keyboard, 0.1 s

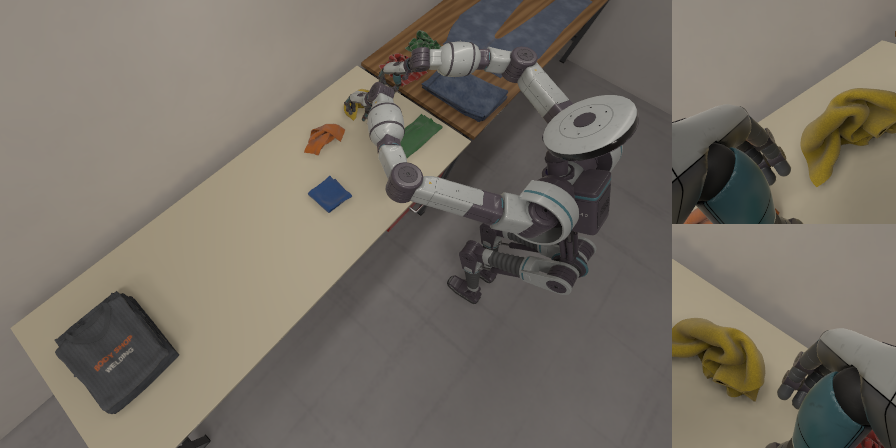R 296 1273 1378, -3 100 2, -73 -3 68, 51, tips 21 22 153, 30 93 154, 6 94 154. L 137 1278 1200, -2 100 2, 74 3 -68, 50, tips 21 -23 153, 30 -93 155, 6 -93 155. Base. Camera 2178, 2 90 43, 100 -2 0

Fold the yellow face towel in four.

L> a1 f3 w11 i1 q2 x3 thumb 0 -1 -1
